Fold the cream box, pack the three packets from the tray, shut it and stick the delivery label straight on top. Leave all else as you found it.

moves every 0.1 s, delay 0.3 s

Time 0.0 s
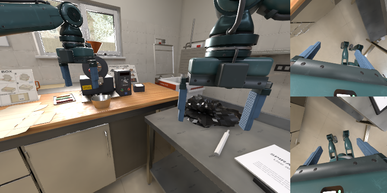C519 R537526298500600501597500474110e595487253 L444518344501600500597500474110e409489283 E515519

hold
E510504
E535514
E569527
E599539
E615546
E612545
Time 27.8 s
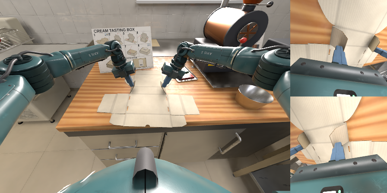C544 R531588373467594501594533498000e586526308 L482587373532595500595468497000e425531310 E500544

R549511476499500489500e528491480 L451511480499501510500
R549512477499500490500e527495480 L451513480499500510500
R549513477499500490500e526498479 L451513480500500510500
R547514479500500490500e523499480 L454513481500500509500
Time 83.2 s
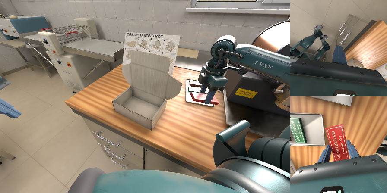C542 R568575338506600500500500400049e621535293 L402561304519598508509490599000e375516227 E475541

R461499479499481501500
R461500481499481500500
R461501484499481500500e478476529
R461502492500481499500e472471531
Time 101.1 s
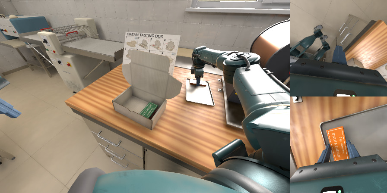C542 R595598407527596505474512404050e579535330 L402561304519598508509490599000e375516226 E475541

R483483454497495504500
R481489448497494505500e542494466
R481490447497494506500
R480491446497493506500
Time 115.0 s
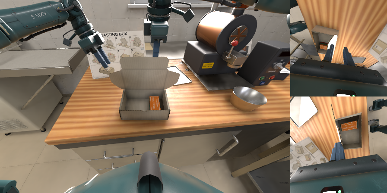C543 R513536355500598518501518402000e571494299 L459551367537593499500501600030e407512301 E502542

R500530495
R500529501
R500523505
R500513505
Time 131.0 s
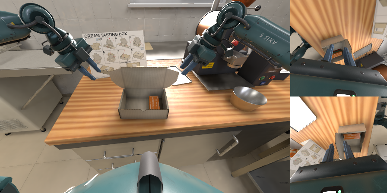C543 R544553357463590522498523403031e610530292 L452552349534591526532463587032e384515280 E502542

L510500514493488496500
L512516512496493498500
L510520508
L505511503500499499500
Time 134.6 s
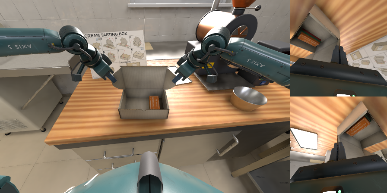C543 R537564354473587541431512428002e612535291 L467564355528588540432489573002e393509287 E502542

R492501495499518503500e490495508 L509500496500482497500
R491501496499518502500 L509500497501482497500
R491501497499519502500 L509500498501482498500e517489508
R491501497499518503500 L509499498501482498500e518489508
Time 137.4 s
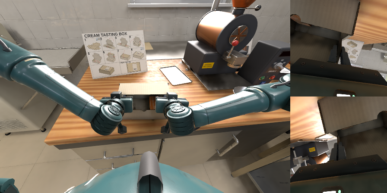C543 R526577342502543590400497503002e598537300 L477576339498545589400501497012e418508304 E502542

L494497501488507512540e491481487
L494496500488510510540
L494495500487512508540
L495494500488513507532
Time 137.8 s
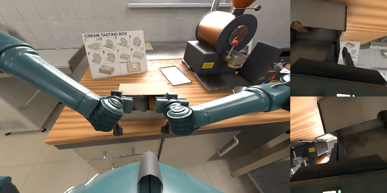C543 R526577341501543590400497503002e598537300 L475574336492556583401485500030e418502302 E502542

L495493500488514506500
L495493499488514506500
L495493499488514506500
L495493499488514506500e482503487
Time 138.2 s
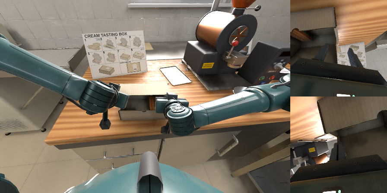C543 R526577341501543590400497503002e598537300 L473572336497569573406474521066e410497294 E502542

L495493499488514506500e482507490
L494493499489514505500e487504491
L495493499489514505500e491500492
L494493498488514506500
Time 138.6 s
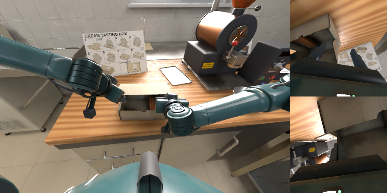C543 R526577341501543590400497503002e598537300 L471569335504581559415472544080e401495287 E502542

L494493498488515506500
L494492498489515506500
L494492498488514506500
L495492498488514506500
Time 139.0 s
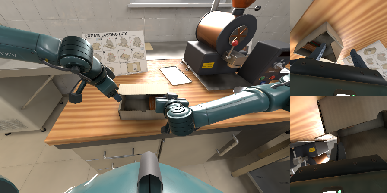C543 R526577342501543590400497503002e598537300 L469566334508590543428475565080e397496284 E502542

L496493499488515505504
L499492500489515504500
L504492501489515502500
L517494504490514498500
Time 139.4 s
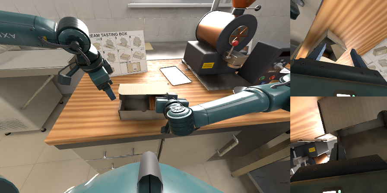C543 R526577341501543590400497503002e598537300 L466562333508596525446482582080e397497284 E502542

L529495507491514493500
L537496509491513490500
L540496510492513489500e524509521
L541496510492512489500e526510521
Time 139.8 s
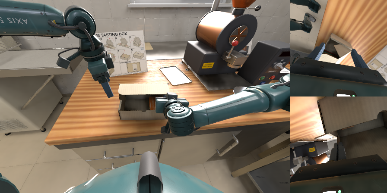C543 R526577341501543590400497503002e598537300 L469559334509599508466496594084e401498289 E502542

L540496510492512488500e527513521
L534502509493510489500
L527506507495508492500
L516505503497505495500
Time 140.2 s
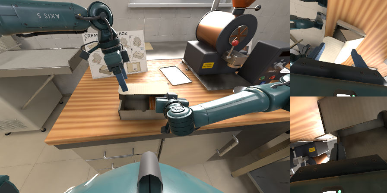C543 R526577341501543590400497503002e598537300 L485557338524597492486512598084e411502298 E502542

hold
L500500501
hold
L500501501500500500491
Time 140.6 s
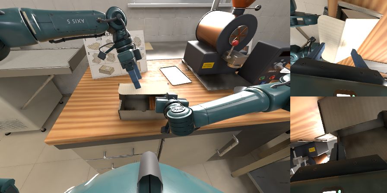C543 R526577341501543590400497503002e598537300 L497558341533592481500521598084e420508305 E502542

L500505500498499500500
R501502501499501499510 L500509499496499500500
R501501500 L500512498495499501500
R501499497 L500511498496499501500
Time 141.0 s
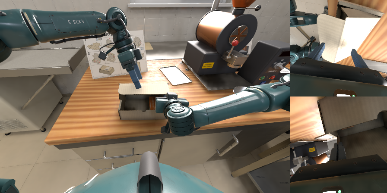C543 R526577341501543590400497503002e598537300 L497558341534592480501521598084e420508305 E502542

R502494487498501498500e495484503 L500507499497499500500e501502501
R505490479497501495500e491469504 Le500502501
R511493484494502490500e492465503 L500501500
R517500495490503486500
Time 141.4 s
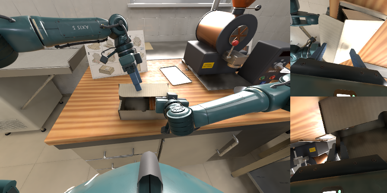C543 R527577341502544590400498504012e598537300 L497562340534591475499527596075e421511306 E502542

R519502503488500485500
R517501506488496487500
R513499509488492489500
R509498511488488492500
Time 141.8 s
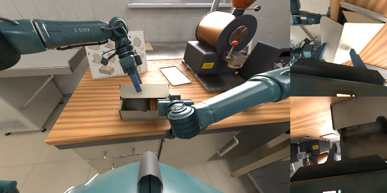C543 R531575335510551585401511506013e595526301 L497563340535590474498528596075e421512306 E502542

R507497513489486494500
R506497513490485495500e522496483
R505496514490484496500e519499484
R505496514490484496500e515496486
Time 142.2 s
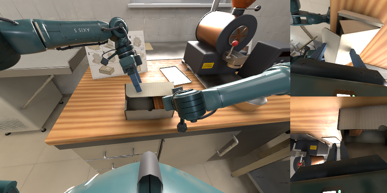C543 R536575338511564576404527491013e602520296 L497563340535590474498528596075e421512306 E502542

R505495513490485496500
R505496513490485496500
R505495513490484496500
R505495513490485496500
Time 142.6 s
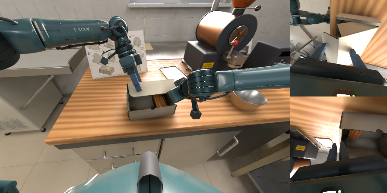C543 R538574343499575566411530465013e610518290 L497563340535590475498528596075e421511306 E502542

R505496514490485495500
R502497514490484496488
R500499514490484496500
R499501514490484496500
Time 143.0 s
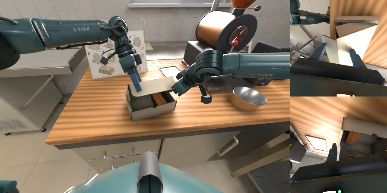C543 R539572347491583554422528444012e612517287 L497562341535590475498528596075e421511306 E502542

R497504514490484497500
R494505515491484498500
R490507517491483498500
R488509517491483498500
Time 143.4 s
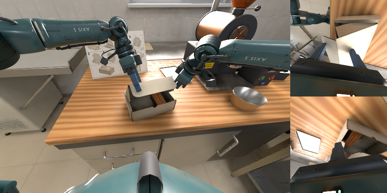C543 R540572354485592536442521421000e609517290 L497563340535590475498528596075e421511306 E502542

R486510518491483498500
R486511519492483498500
R484511519492483499500
R482512518492484499500
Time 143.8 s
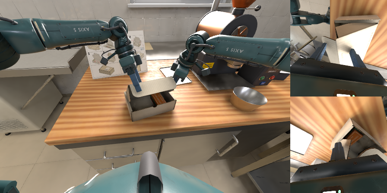C543 R537574360481596520461512409000e600520298 L497563340535590475498528596075e421511306 E502542

R474517515492485499500
R465521512493486499500
R458525504496491499500
R456526496
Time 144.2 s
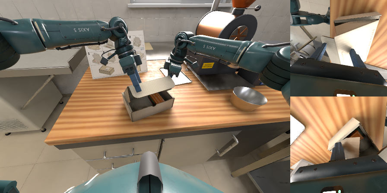C543 R530579369481598500488498401000e583525306 L497563340534590474498528596075e421511306 E502542

R467521490
R479522488
R488522491
hold
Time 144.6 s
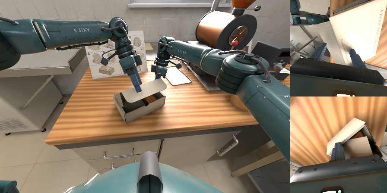C543 R515585371482598491501491400000e560531311 L497563340534590474499528596075e421512307 E502543

hold
hold
R494522495
L499500503
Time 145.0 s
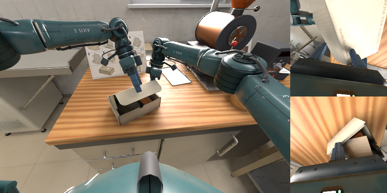C543 R510585369482598492501492400000e560530311 L497563340534590474499528596075e420512307 E502542

L498501504
hold
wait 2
L499504502508500500495
L499508502515500500488
